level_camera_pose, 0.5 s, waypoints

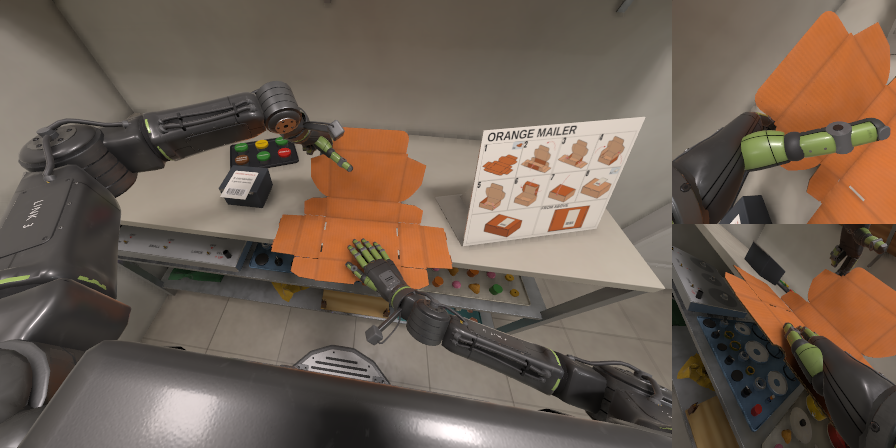R 87 596 249, -15 93 34, -42 -37 83, 30, tips 56 104 74, 27 143 97, 4 153 102, -18 145 97, -40 123 85. L -43 390 481, 0 100 0, -41 0 -91, 75, tips 118 2 55, 17 -100 123, 4 -76 127, -10 -40 66, -21 -39 60. Base. Head 8 54. Camera 1407, 0 81 59, 100 0 0
R522649312485593534458463583030t500500500i500500500m500500500r500500500l500500500 L489598370500600500459500409075t500500500i500500500m500500500r500500500l500500500 B500500500 E500500

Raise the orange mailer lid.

R522654311489596525456472586015t499500500i501493508m504474520r500497503 L487593351498600496441496419076i504493499m500504499
